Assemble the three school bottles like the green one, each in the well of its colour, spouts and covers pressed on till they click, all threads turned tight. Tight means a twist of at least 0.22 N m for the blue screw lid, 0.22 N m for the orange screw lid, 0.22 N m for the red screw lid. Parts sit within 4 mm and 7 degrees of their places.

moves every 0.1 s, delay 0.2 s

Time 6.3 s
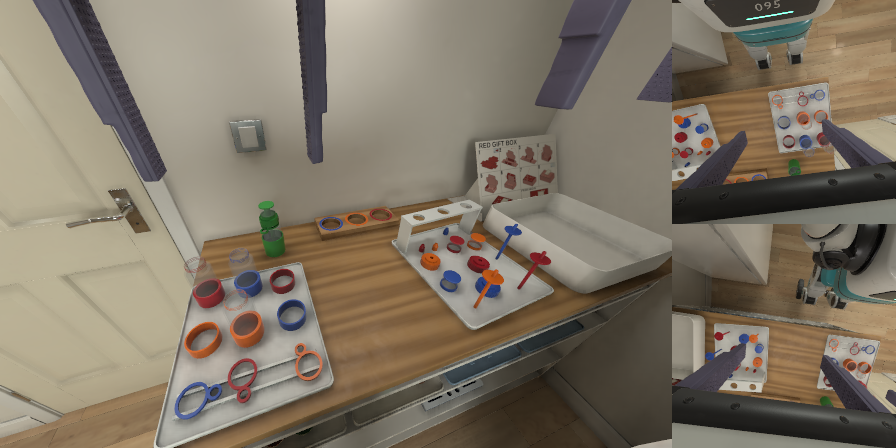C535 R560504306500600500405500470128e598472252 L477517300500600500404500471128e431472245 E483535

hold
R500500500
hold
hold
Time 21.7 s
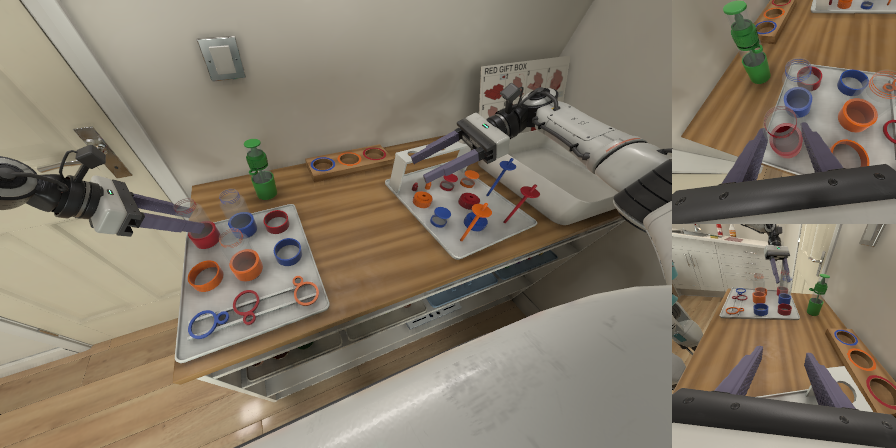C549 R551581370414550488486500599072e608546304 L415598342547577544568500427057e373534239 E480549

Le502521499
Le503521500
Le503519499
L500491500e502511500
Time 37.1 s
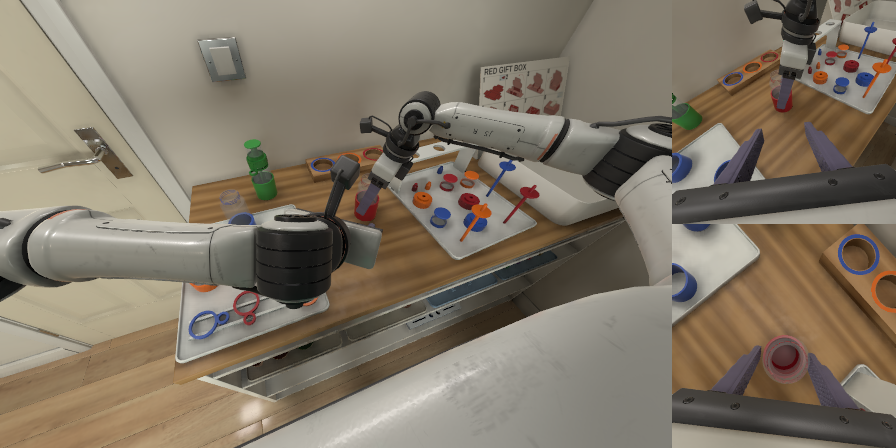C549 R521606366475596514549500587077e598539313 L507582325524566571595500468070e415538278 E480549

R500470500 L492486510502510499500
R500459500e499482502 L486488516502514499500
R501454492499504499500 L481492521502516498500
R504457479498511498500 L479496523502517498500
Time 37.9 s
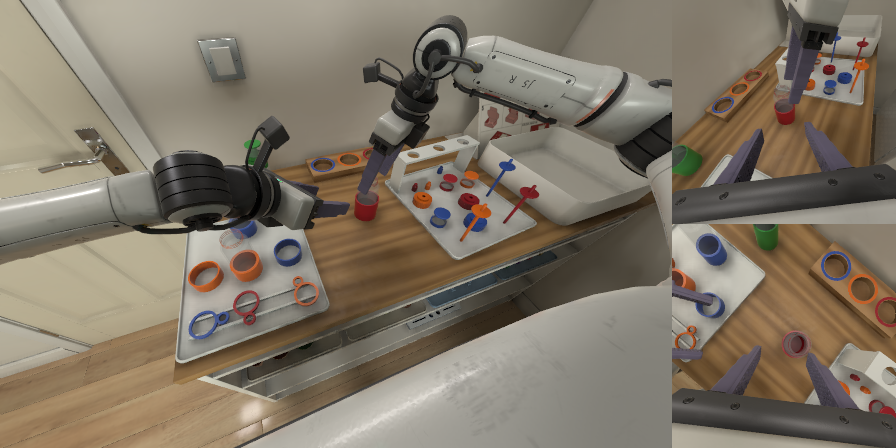C549 R519579355480597516564500577077e600529312 L495576338552561560576500435070e394536265 E480549

R465506461497517499500 L479503518502514498500
R464509462497517499500 L479504517502515498500
R462510462497517499500e456494515 L477505516502516497500
R459512462497518499500e448493513 L476506515502517497500
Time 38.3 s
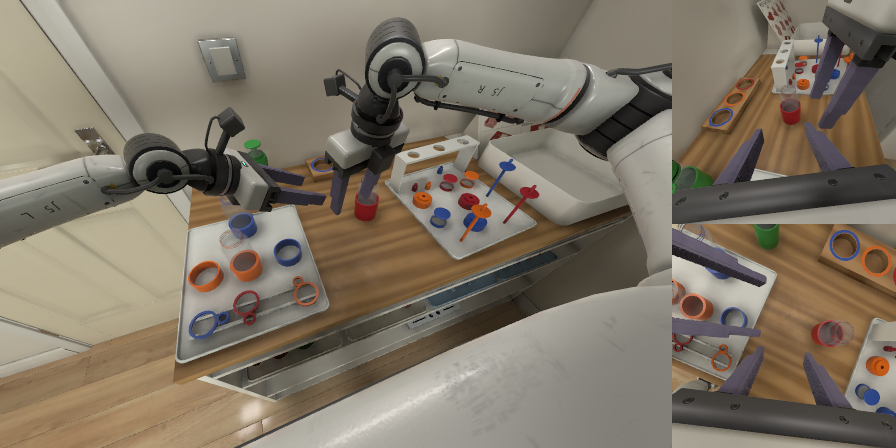C549 R504580337488598518583500556067e588526318 L485577347566558548559500419070e388536260 E480549

R456514461497520499500 L474506514502518497500
R455516462497520500500 L472505512502517497500
R455518464497520500500 L472504509502515498500
R453519466497520500500 L477503505502512498500
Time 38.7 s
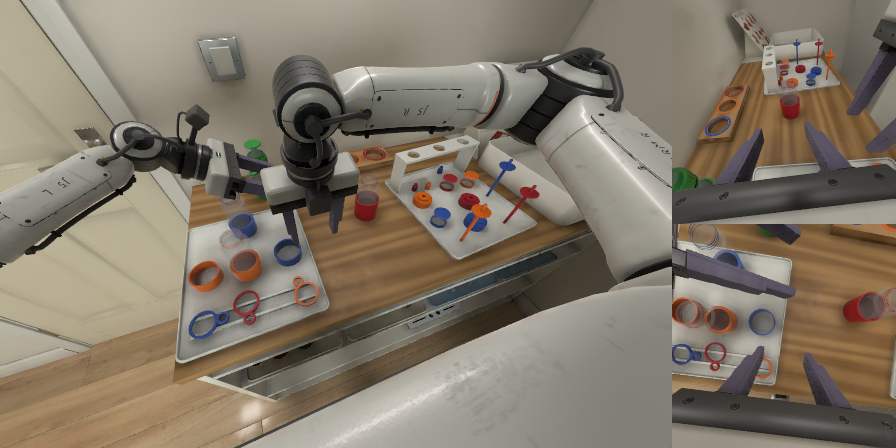C549 R483587317496599516596499527067e558525324 L472580354581552528533499406070e395549264 E480549

R452521468497519501500 L483502501501509499500
R455522474497518501500 L490501500500505500500
R459522480497516501500
R468518488498512501500
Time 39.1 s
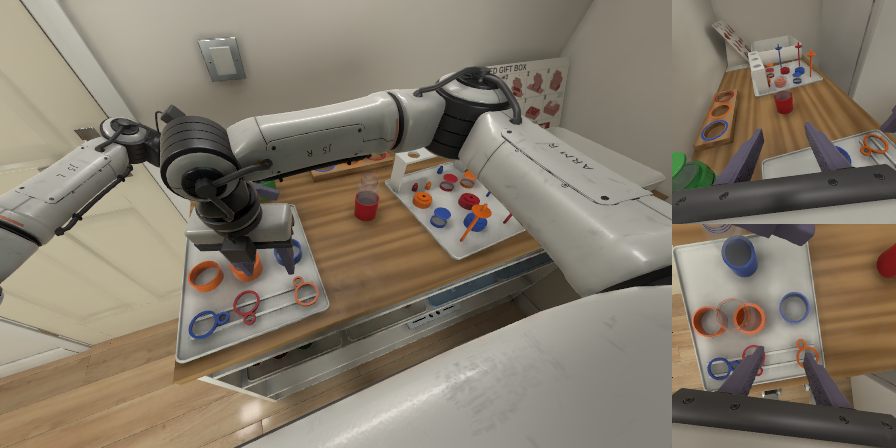C549 R462597303501599512600499497067e532529321 L464580355585549516519500402070e402548269 E480549

R478514495499508501500
R488507499500504501500
R497502500500501501500
R500500501
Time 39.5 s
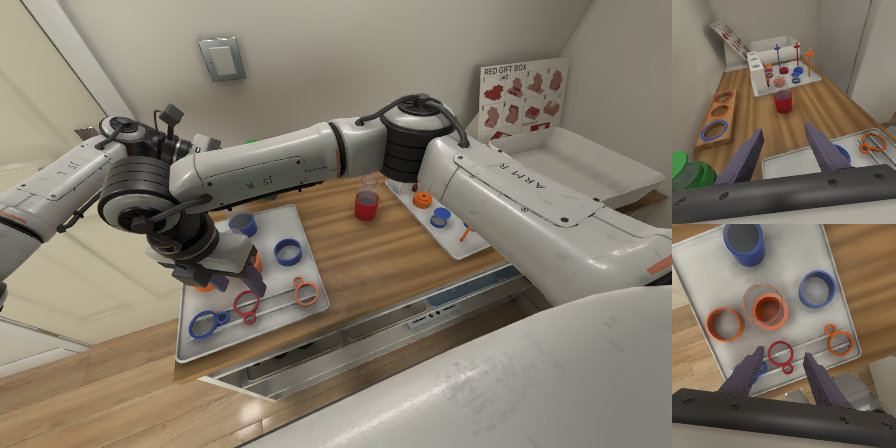C549 R452603300503599510599499484067e522533316 L464580355585550516519500402070e402548269 E480549

hold
R500501500
R499508500
R498516500
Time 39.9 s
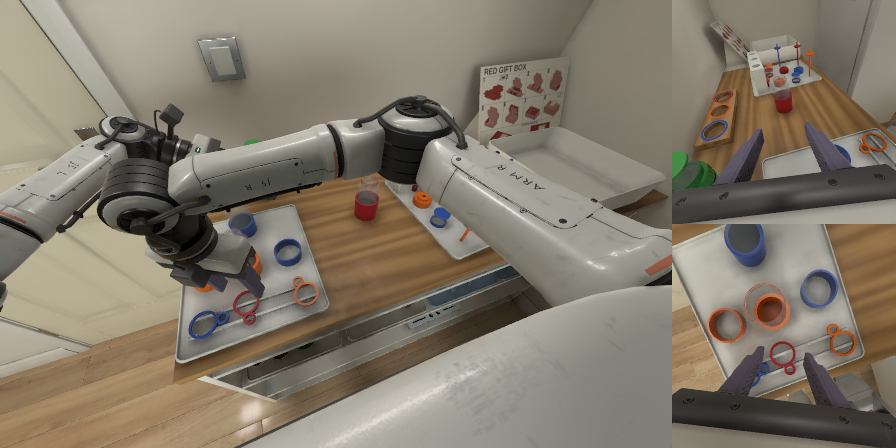C549 R452603300502599510599500484067e522533316 L464580355585550516519500402070e402548269 E480549

R498520500
R499520500
R500516500
R499511500
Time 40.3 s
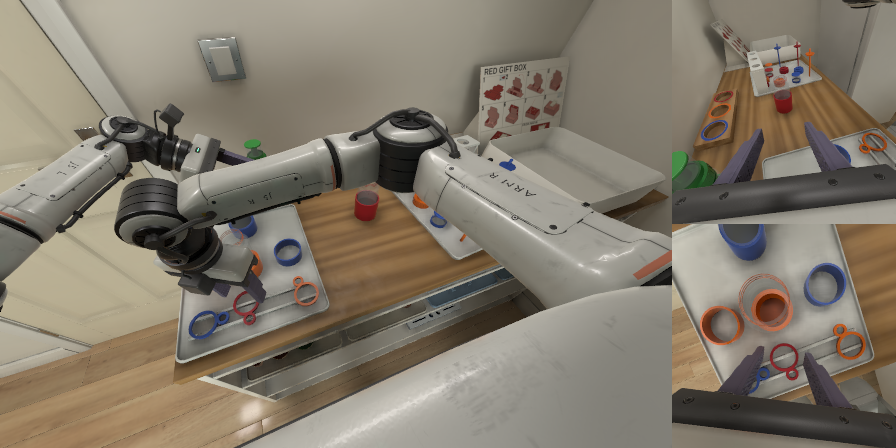C549 R451610300502599510599500484067e521536316 L464580355585550516519500402070e402548269 E480549

R500506500
hold
hold
R500500500500500500483
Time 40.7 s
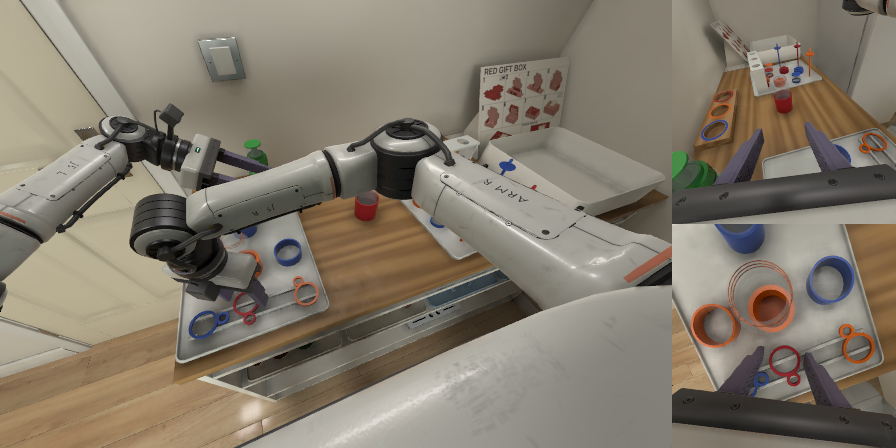C549 R451614300502599510599500484067e521539316 L464580355585550516519500402070e402548269 E480549

hold
hold
hold
R500500500500500500497
hold
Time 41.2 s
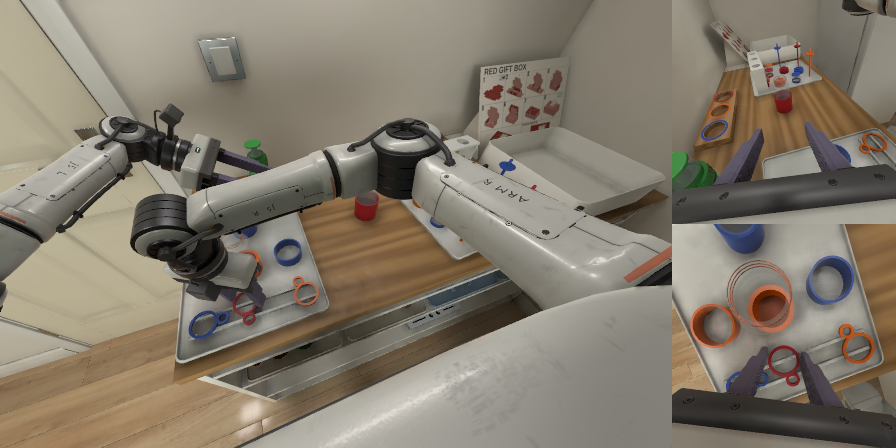C549 R451614300502599510599500484052e521539316 L464580355585550516519500402070e402548269 E480549

hold
R503491500500499500500
R508481501500496500500
R521476506500490500500
R533475511500485500500
R539476517499482500500
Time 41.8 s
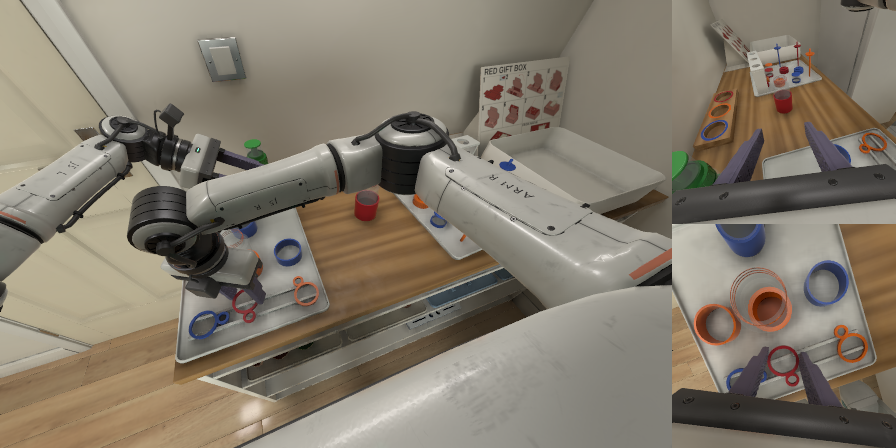C549 R453610300501599510599500487052e523537317 L464580355585550516519500402070e402548269 E480549

R541477523499480499500
R541478527500479499500
R540479529500479499500
R539481531499479499500
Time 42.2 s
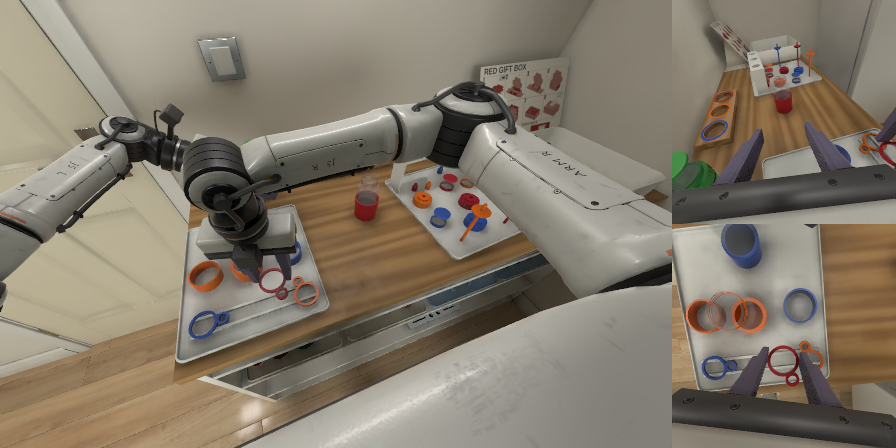C549 R469599308498599510599501514052e542531323 L464580355585550516519500402070e402548269 E480549

R538481533500479499500
R538482534500479499500
R537482535500479500500
R537484536500479500500
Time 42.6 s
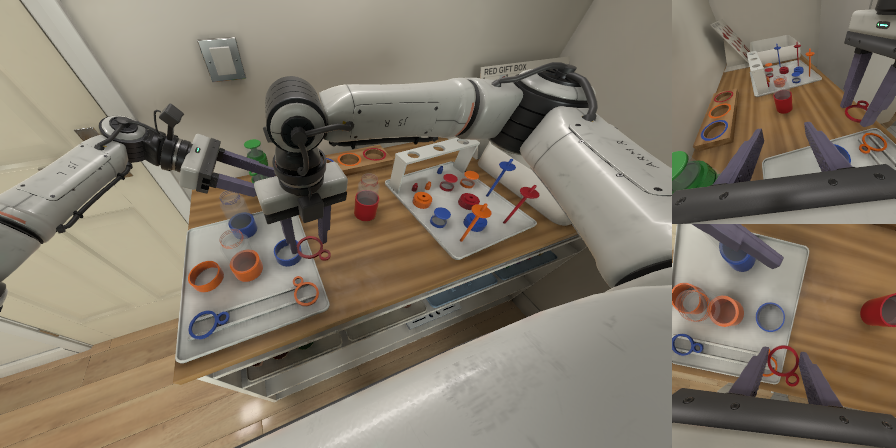C549 R487590321495600509589500545052e564527324 L464580355585550516519500402070e402548269 E480549

R536485537500479499500
R534486538501479499500
R533487539501479500500
R532489541500479500500
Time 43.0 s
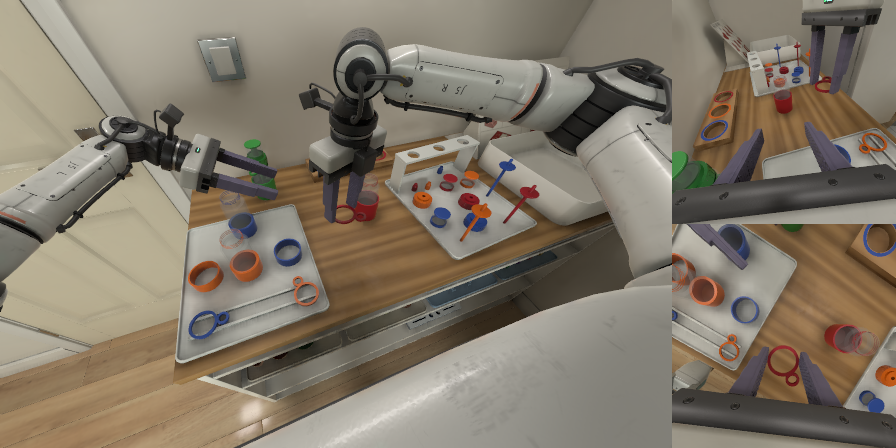C549 R505582340492600506568501574052e584526319 L464580355585550516519500402070e401548269 E480549

R529491543500479499500
R519498542501481499500e497498501
R509505537501483499500e491498503
R500510525501487499500
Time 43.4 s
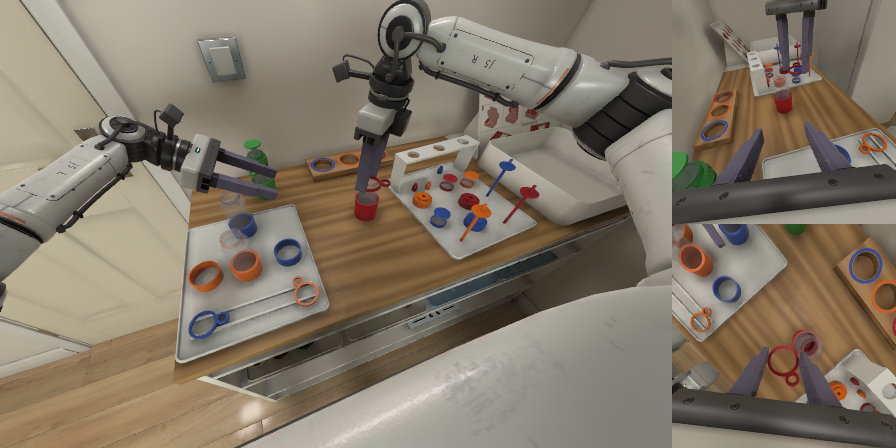C549 R519577358491600503541501591052e587526318 L464580355585550516519500402070e401548269 E480549

R494512512501493500500
R494509504501497500500
hold
hold
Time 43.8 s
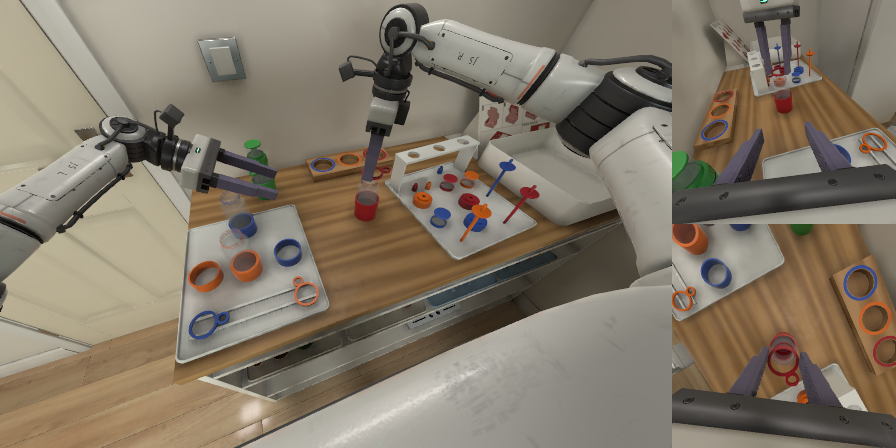C549 R519581367491600502527501596052e583527320 L464581355585550516519500402070e402548269 E480549

hold
R498501500499500496500
R497503499498500491500
R497504499497500490500
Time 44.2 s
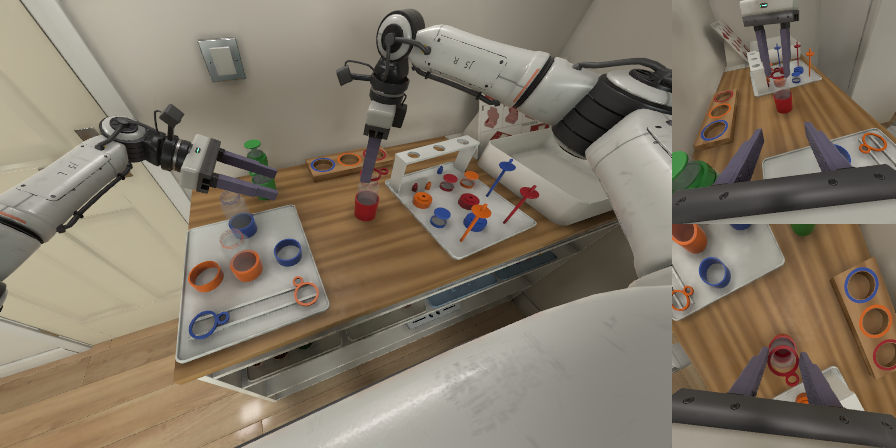C549 R518582367493600502526500597052e581527321 L464581355585550516519500402070e401548269 E480549

R499504500498500491500
R500503501499500495500
R500503500
R503502499
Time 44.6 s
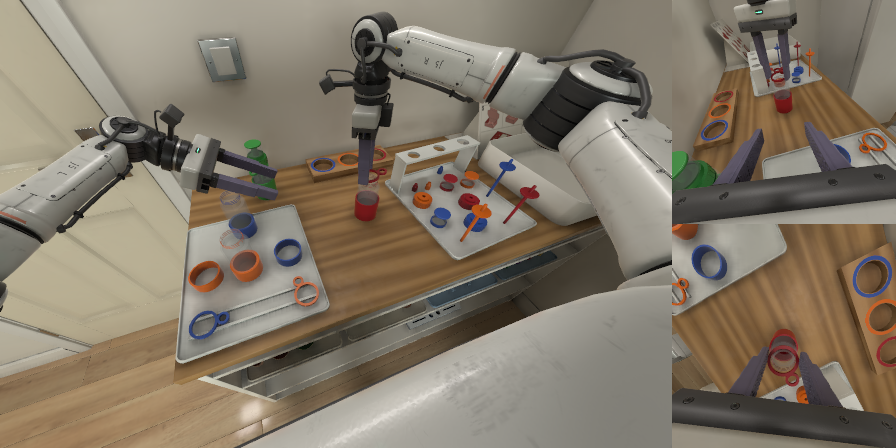C549 R517584367505600498526500597052e574526322 L464581355585550516519500402070e402548269 E480549

R504502499
R502501499501500505500
R500501500503500510500
R501504500503500511500
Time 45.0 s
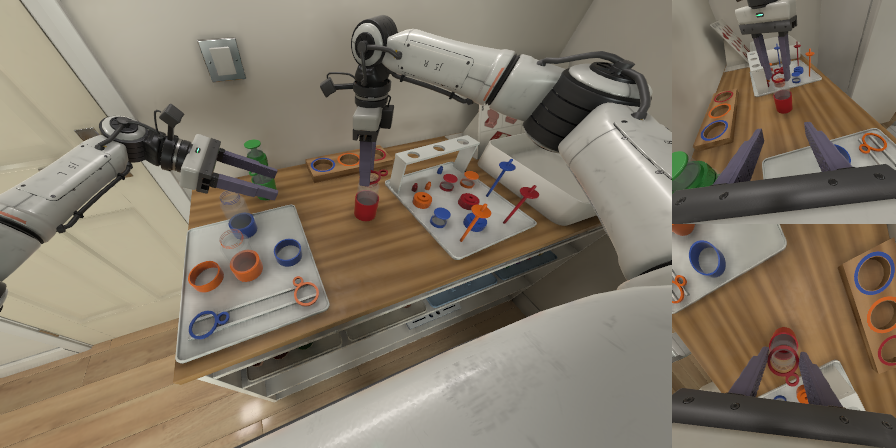C549 R518585367504600499526500597052e574526322 L464581355585550516519500402070e402548269 E480549

R500507500502500508500
R499509500500500504500
R499511500
R500509500
